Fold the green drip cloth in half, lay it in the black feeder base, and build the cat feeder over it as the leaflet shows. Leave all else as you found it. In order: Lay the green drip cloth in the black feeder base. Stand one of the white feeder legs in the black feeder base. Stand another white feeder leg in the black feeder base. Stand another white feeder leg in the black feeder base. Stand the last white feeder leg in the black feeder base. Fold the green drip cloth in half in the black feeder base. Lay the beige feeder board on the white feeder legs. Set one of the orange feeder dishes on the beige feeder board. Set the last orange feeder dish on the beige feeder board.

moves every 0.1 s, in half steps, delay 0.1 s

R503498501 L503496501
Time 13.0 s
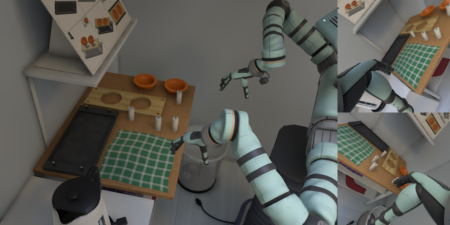C539 R577667488500600500411500546081t513490603i518589604m503590605e620609548 L530667405500600500589500454081t513510603i518411604m503411605e587648335

L503498501
R503498501e499498498 Le500492500
Re499496498 Le504488498
R503498501e499494498 L504498500e505482497
Re500492496 Le508480498
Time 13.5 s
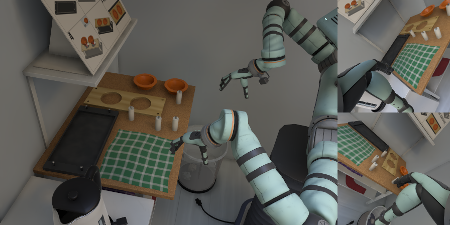C539 R577667488500600500411500546081t513490603i518589604m503590605e620608547 L529667405500600500589500454081t513510603i518411604m503411605e588647335

Re501488497 Le505474497
R503500501e501488497 Le505472497
Re501488497 Le505476497
Re501488497 Le506478499
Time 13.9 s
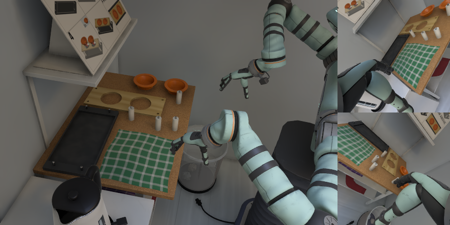C539 R577667488500600500411500546081t513490603i518589604m503590605e620605547 L530667405500600500589500454081t513510603i518411604m503411605e590642334

Re502486495 Le506476499
Re502484495 Le506476499
Re502486495 Le504480500
Re502488495 Le504484500
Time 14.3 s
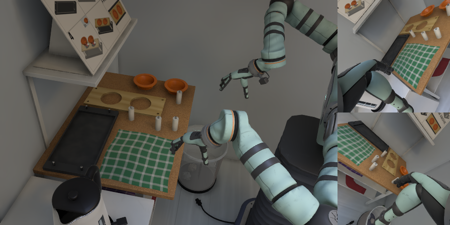C539 R577667488500600500411500546081t513490603i518589604m503590605e621602545 L530667405500600500589500454081t513510603i518411604m503411605e591636334

R501498502e502488495 L503496501e504488503
Re502486495 Le505492504
Re502490495 Le504496503
R504496500e501494497 Le501496502
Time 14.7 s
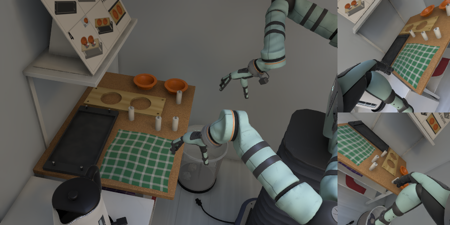C539 R577667488501600500411500546081t513490603i518589604m503590605e621598544 L530667405500600500589500454081t513510603i518411604m503411605e592633334

Re500498500 L503494501e501498502
R501494502
L503496501
hold
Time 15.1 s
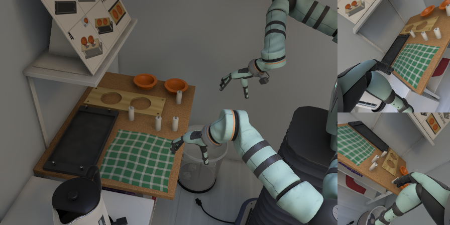C539 R577667488500600500411500546081t513490603i518589604m503590605e622597544 L530666405500600500589500454081t513510603i518411604m503411605e593632334

hold
hold
hold
R506498499497500499500
R510504493492504498500
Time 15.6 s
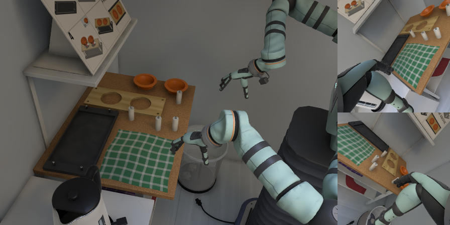C539 R577667488500600500411500546081t513490603i518589604m503590605e622597544 L530667405500600500589500454081t513510603i518411604m503411605e593633334

R514512483483508493500e498510501
R519518472471510488500e500514504
R527520461461514482500e503528514
R534520450451522476500e503536514
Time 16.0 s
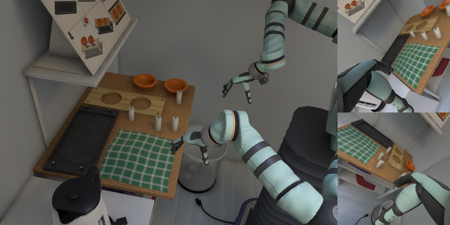C539 R580671482507598483415515550081t513490603i518589604m503590605e621600545 L530667405500600500589500454081t513510603i518411604m503411605e593633334

R538518439442530472500e504542516
R541510428434536465500e506550515
R541498419424546457500e509556518
R536480415417556447500e513560520
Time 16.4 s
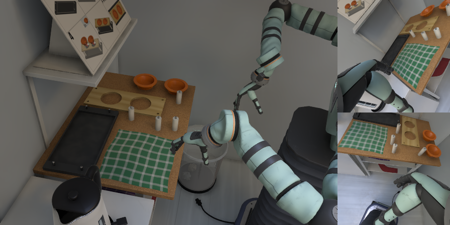C539 R589674466519576438437558552081t513490603i518589604m503590605e622609548 L530667405500600500589500454081t513510603i518411604m503411605e593633334

R527460415411564439500e519568522
R509440425405572428500e524572523
R488422443401578417500e529574521
R465408464397582405500e533578519 L503496501
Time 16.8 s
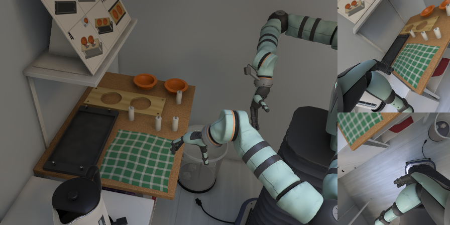C539 R592662447497512401499599512081t513490603i518589604m503590605e626623552 L530667405500600500589500454081t513510603i518411604m503411605e593633334

R444402489394582400500e533574514
R431406515394578400500e530564509
R424418536395572402500
R422440558398568403500
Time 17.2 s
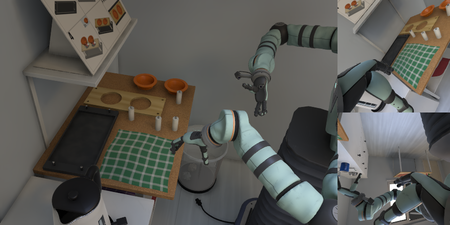C539 R576641447431470434545553428081t513490603i518589604m503590605e632636555 L530666405500600500589500454081t513510603i518411604m503411605e593633334

R424468579398566403500
R432500593397566405500e526550497
R446530602399566409500e525546496
R463554604404566413500e525542496
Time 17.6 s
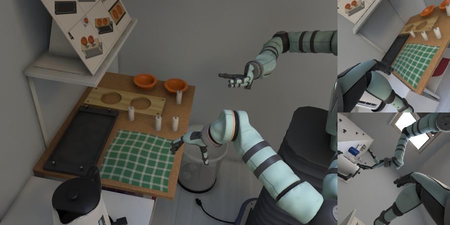C539 R558639467401509491505460408081t513490603i518589604m503590605e637646555 L530667405500600500589500454081t513510603i518411604m503411605e593633334

R482576603410568417500e524540494
R504590596418568424500e524538494
R525594584428568430500e522534495
R542592575438568436500e521532493
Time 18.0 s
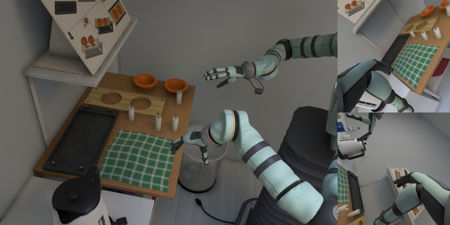C539 R556659489427567510434434464081t513490603i518589604m503590605e643654555 L530667405500600500589500454081t513510603i518411604m503411605e593633334

R555586564451564442500e521530493
R563576555461558448500e519526492
R566566546469554455500e519524492
R564554538479548461500e516522491
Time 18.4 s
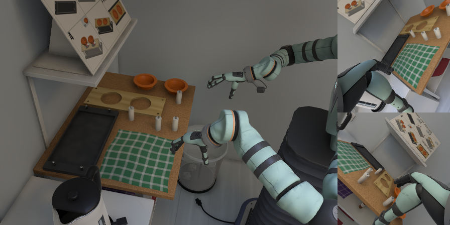C539 R569678502466594505408466521081t513490603i518589604m503590605e648661554 L530667405500600500589500454081t513510603i518411604m503411605e593633334

R560542531486540466500e514518492
R555532527489534472500e512516493
R548522522492528477500e511514494
R539516518497522481500e508512494
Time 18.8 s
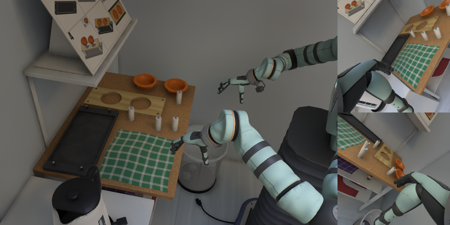C539 R582688509490600501414491550081t513490603i518589604m503590605e652665553 L530667405500600500589500454081t513510603i518411604m503411605e593633334

R530512513500516487500e504508495
R521506509500510491500
R514502506499506494500
hold
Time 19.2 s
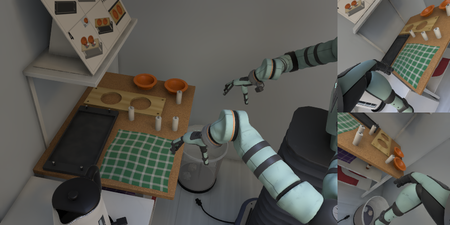C539 R588691511499600500419500559081t513490603i518589604m503590605e654667552 L530667405500600500589500454081t513510603i518411604m503411605e593633334

R504498503
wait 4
R503496501
R504494500
hold
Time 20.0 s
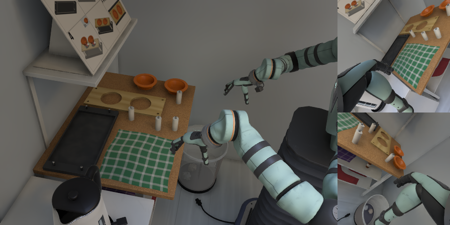C539 R588691511500600500420500559081t513490603i518589604m503590605e654667552 L530667405500600500589500454081t513510603i518411604m503411605e593633334

hold
L504496503
R504498503t500506501i500494501m500494500 L508500511t500494501i500506501m500506500
R504498503500502500500t500511501i500489501m500488500 L514506526500502500500t500489501i500511501m500512500
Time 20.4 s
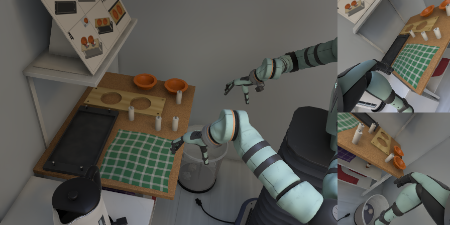C539 R589690511500600500420500559081t513490603i518589604m503590605e654667552 L530667405500600500589500454081t513510603i518411604m503411605e593633334

Rt500511501i500488501m500488500 L524512549500504500500t500489501i500512501m500512500
Rt500512500i500489500m500488500 L534518568500504500500t500488500i500511500m500512500
Rt500503500i500501500m500499500 L538522579501504502500t500497500i500499500m500501500e464540540
Rt500512500i500493500m500496500 L541524585501506502500t500489500i500507500m500504500e461552550
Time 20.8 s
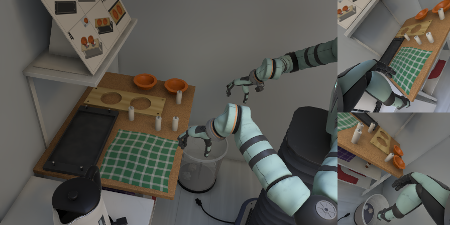C539 R589691511500600500420500560059t513503605i518574606m503575605e655668552 L535671417500600500588500452059t513497605i518426606m504425605e588635338

Rt500502500i500499500 L544526586500506500500t500498500i500501500e461552558
Rt500504500i500497500m500495500 L544526586502506499500t500496500i500503500m500505500e463552567
Rt500501500m500499500 L542524586502506499500t500498500m500501500e468554572
Rt501518498i500489499m500495499 L542526586500506500500t501482498i500511499m500505499
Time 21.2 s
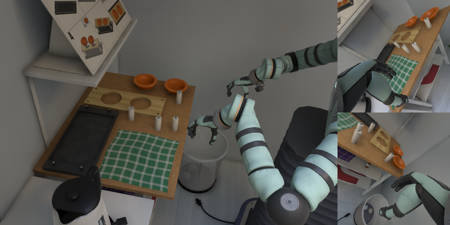C539 R589690512500600500420500560052t513508605i518573606m504572605e654668552 L544677436500600500585500448052t513492605i518427606m504428605e580646350

Rt500501500i500499500m500498500 L542526586500506500500t500499500i500500499m500502500
Rt500503500i500498500m500497500 L542524586500506500500t500498500i500502500m500503500
Rt499492500i500503500m500500501 L543524584502506499500t499508500i500497500m500500501
L543524584502506499500
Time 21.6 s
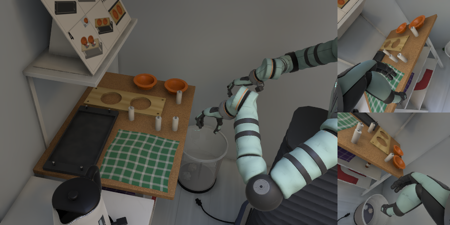C539 R589691512500600500420500560042t513514605i518569606m504569605e655668552 L553684456500600499583500444043t513486605i518431605m504431605e574657368

L541524580501506502500t500504500
Rt500498500 L536522571501506502500
L526516552
R502496499 L517508532
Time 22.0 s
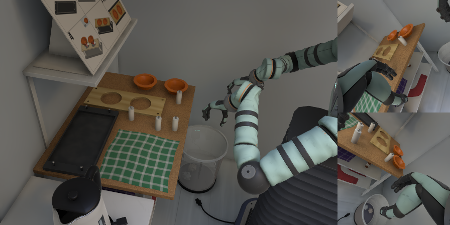C539 R589691512500600500420500560048t512509604i518570605m504570606e655668552 L560689473499600499581500441048t513491604i518430605m504430606e573665386

L510502515
hold
hold
hold
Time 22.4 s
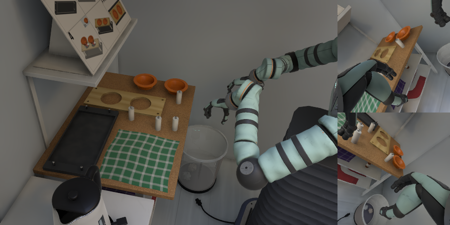C539 R589690512500600500420500560048t512509604i518570605m504570606e655668552 L562691476499600500581500441048t513491605i518430605m504430606e574667390

hold
hold
L504496498
L504494498
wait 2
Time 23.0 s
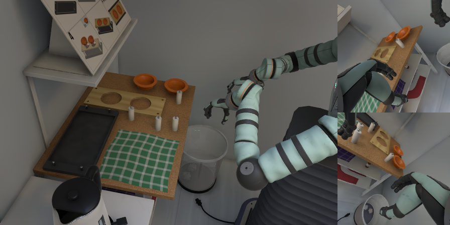C539 R589690512500600500420500560048t512509604i518570605m504570606e655668552 L562690476500600500581500441048t513491605i518430605m504430606e574667390

hold
B503501502
B510504509
B521508518
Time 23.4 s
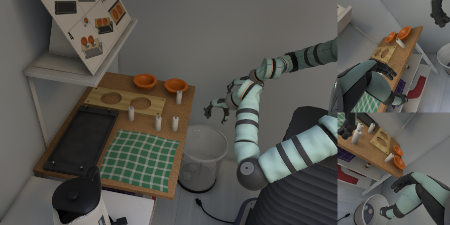C539 R588690511500600500420500560048t512509604i518570605m504570606e654668552 L562690475499600500581501441048t513491605i518430605m504430606e573667390

B532512527
B541516534
B548520541
B554522546
